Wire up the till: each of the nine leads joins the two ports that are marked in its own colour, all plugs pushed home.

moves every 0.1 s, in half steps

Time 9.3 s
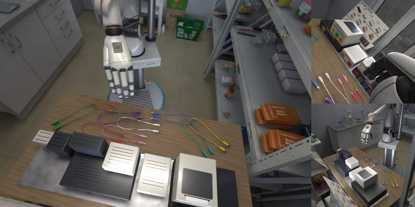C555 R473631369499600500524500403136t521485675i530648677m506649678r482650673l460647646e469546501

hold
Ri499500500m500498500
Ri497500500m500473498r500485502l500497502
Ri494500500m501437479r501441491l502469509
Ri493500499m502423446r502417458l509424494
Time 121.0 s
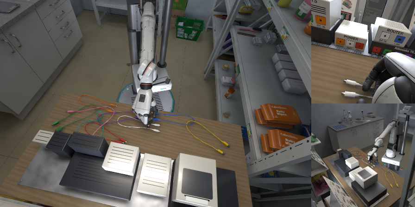C555 R507696353531594486458500409009t524545655i525589657m509562605r486557594l470556584e495602492

R537524473496510493500
R523532484496508493500
R508534494496506493500
R500524500498504497500
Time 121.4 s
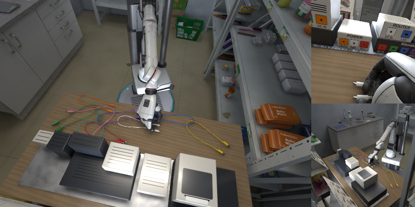C555 R512701349534592482453500412008t525546655i525589657m509562605r486557594l470556584e495602486

R498516504t499499500
R498518504i500502501
hold
hold
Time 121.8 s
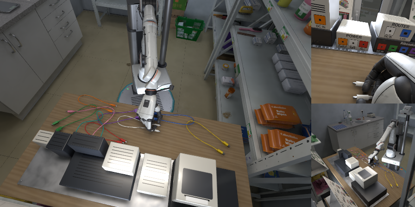C555 R512702348534592480452499412008t526545654i526586655m509562605r486557594l470556584e495602486

Ri499503502
Rt498499501i499504503
Ri498504503
Rt498502500i499501502
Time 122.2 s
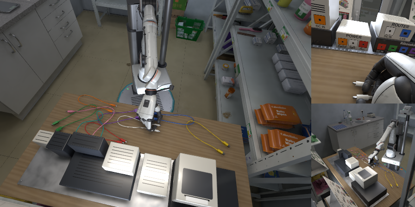C555 R512702349534592480452499413008t526545654i525587655m509562605r486557594l470556584e495602486

Rt499505500i500497501
hold
Rt499504500i500497501
Rt499503500i500498502
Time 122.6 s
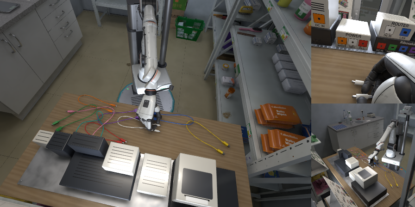C555 R512703349534592480451499413001t525550654i526582655m509562605r486557594l470556584e495602486

R501512502502500499500i500497502
R501508502t499499500i499501500
Rt500503498i500497498m500500498r500500499l500500499
Rt501509496i502492495m500499495r500500496l500500496
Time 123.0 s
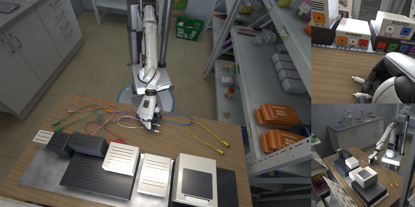C555 R512704349534592480451499413000t525552654i526580655m509562604r486557593l470556584e495602486

Rt501513494i502488494l501500496
Rm500500495r500500496l501501496
Rt501512495i502488495m500500495r500500496l501501496
Rt501513494r500501496
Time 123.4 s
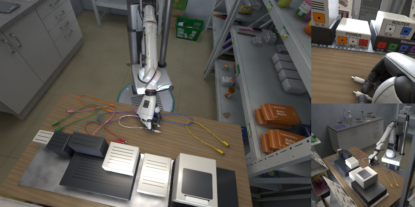C555 R512704349534592480451499413000t526553654i526579655m509562597r486557587l470557578e495602486

Rm500500496r500501496l501501497
Rt501514494i502488494m500500496r500501496l500501497
hold
Rm500501496r500501496l500501497
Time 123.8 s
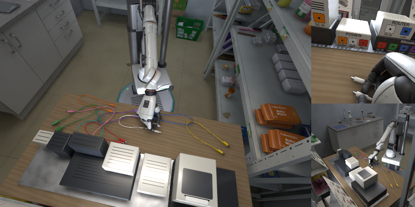C555 R512704349535592480451499413000t525553654i526579655m509561593r486558583l470558575e495602486

hold
hold
Rt501514493i503487494m500502498r499502498l500501499
hold
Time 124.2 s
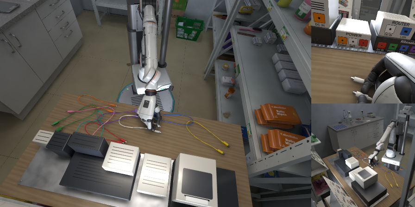C555 R512704349535592480451500413000t526553654i527579656m509564590r486560580l469559573e495602486

R499490503t502522488i504480488m500501500r499502499
R501464502t502526485i503476485
R502444499500508500500t503525486i503477485m500500499
R502438496500520500500t502520489i503481489r500501499l500500499
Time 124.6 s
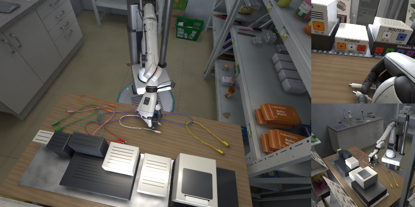C555 R512696349534592479447500415000t525554655i527578656m509564589r486561580l469560572e494602489

R502452489503528501500t503523487i504479487
R503466479500534500500t503526485i504477485
R506482472500536500500t504527484i504476484l501500500
R509490470500538500500
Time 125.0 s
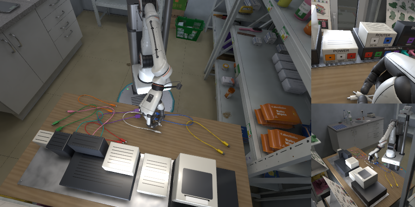C555 R513689344528592471428500431000t524554655i526578656m509564588r486561579l469560572e494602486

R510494469501538502500m500500501
R512498471501536502500
R510500472500536500500
R510502472498538501500
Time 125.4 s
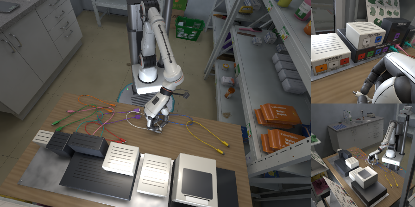C555 R515689337519592465411500454000t524554655i526578656m509564589r486561579l469560572e497602474

R510504472498538501500
R508506473500536500500
R507510474500536500500
R506512472500536500500
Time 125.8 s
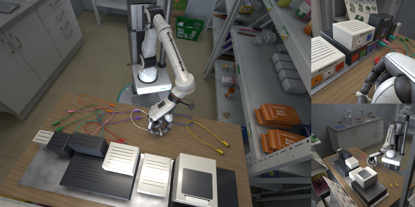C555 R516690331508592461402500480000t525554655i526578656m509564589r486561579l469560572e503604461

R506516472500536500500
R503520472502536499500
R501522468500536500500
R498520465500536500500
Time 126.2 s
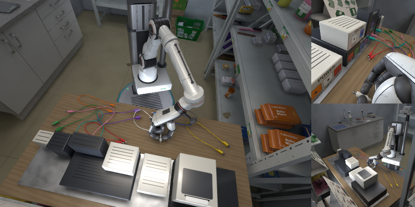C555 R516694324497592460400500507000t525554655i526578656m509564589r486561579l469560572e510610445

R498516461500528500500
R495508460500516500500
R493502471
R494498487
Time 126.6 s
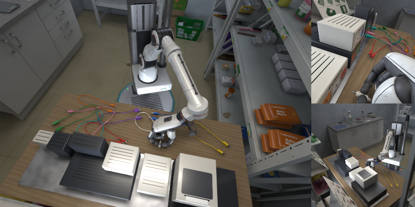C555 R515697317492592462402500518000t525554655i526578656m509564589r486561579l469560572e515617434

hold
Rt502522487i505478486m500500499
Rt502518490i504482489m500501497r499502498l500501499
Rt501514493i503486492l500501498
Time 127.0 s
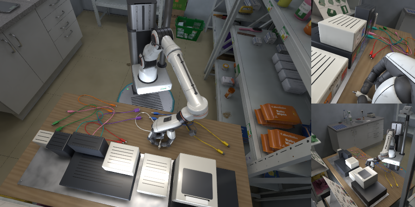C555 R515696316493592461402500518000t525554655i526578656m509565587r485562578l468560571e514617434

Rt500512494i502488493m500500499r500501499l500500499
Rm500499501l501499501
hold
Ri503487493m500500502r500499501
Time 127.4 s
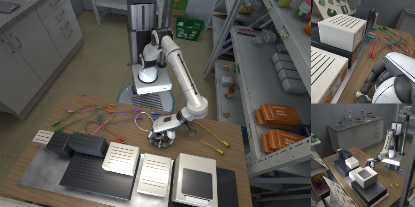C555 R515696316493592461402500518000t524554655i526578657m509564587r486562578l468560571e514617434

hold
hold
hold
hold
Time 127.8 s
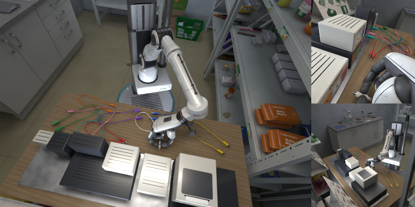C555 R515696316493592461402500518000t524554655i528579657m509565589r486561579l468560571e514617434

hold
hold
R498498494502502499500
R498496487502504499500
R496496479503504498500
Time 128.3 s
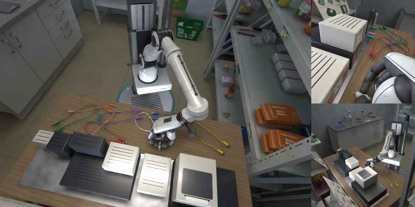C555 R515696315493592462402500519000t524554655i528579657m509565589r486561579l468560571e515618432

R495492474506506498500
R494494470506506498500
R496496472506506498500t501513493i501486491l501500501
R496498479t502516492i502483489
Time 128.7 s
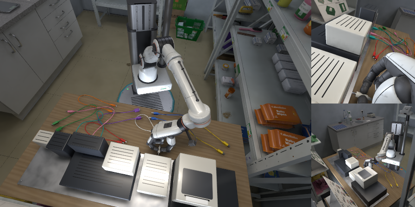C555 R514695310492594466403500523000t524554655i527579657m509565589r486561579l468560571e516625424

R496498486502502499500t503519490i504481487
Rt502518490
Rt501514493i503485490m500500499r499501499l500500499
Rt501511494i503487492
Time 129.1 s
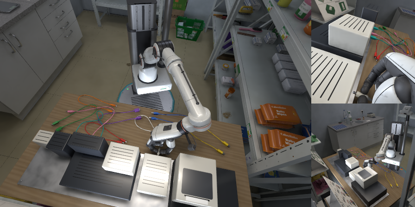C555 R513695307492594468403500525000t524554655i526578657m509565589r486561579l469560572e517627421

R500498500
Rl501500501
Rm500500501r500499500
hold
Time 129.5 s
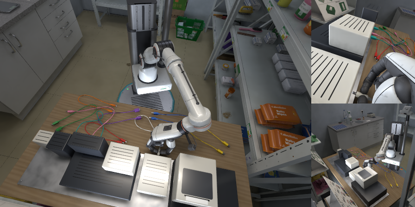C555 R513695307492594468403500525000t524554655i527578657m509564588r485562578l468560571e517627421

hold
R497498502500498500500
R496498501503496501500
R496496498
